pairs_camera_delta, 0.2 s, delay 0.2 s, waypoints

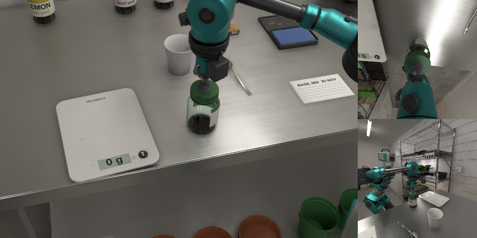R 48 -55 803, -2 70 72, 78 -43 45, 0. Camera 637, 2 -70 -72

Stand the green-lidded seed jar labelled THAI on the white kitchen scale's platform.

position x=-11 y=-14 z=-14 rotation rx=+0.0 ry=-0.4 rz=-0.8
